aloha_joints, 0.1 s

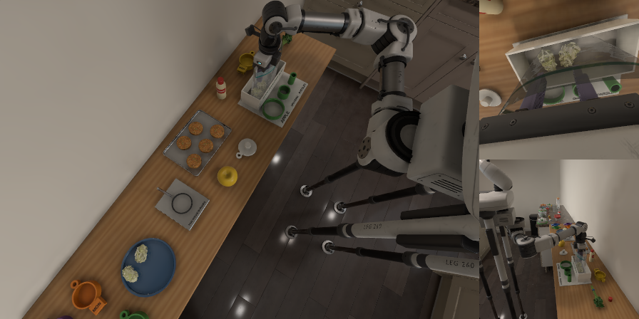R joints 82 97 -83 108 -81 94 34, 660 -216 1026, 1 1 -100, -12 -99 -1, 43. Torso joints 688. Base. Camera 527 347 1700, 10 -30 -95, -91 -41 3
[1.436, 1.691, -1.447, 1.892, -1.414, 1.640, 0.592, 0.39, 0.688, 0.000, 0.000, 0.000]

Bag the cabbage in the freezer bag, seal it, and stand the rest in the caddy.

[1.434, 1.718, -1.413, 1.878, -1.379, 1.665, 0.589, 0.39, 0.688, 0.000, 0.000, 0.000]
